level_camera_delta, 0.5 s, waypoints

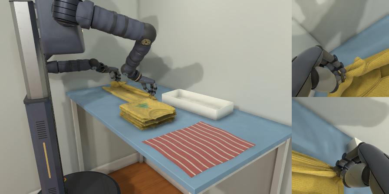R 20 401 1323, 22 97 9, 89 -24 39, 0, tips 15 52 120, 23 54 125, 3 54 125, -12 49 122, -27 51 109. L -207 368 1544, 27 92 29, -64 40 -66, 0, tips 15 -46 121, 21 -58 125, 4 -55 125, -12 -51 122, -28 -53 109. Base. Camera 442, -1 30 95, 100 2 0

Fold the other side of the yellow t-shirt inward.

R498510499502502496500t504517490i497484493m501492496r500500500l500500500 L493531495506489494500t503479489i499516494m500507496r500500500l500500500 B500500500
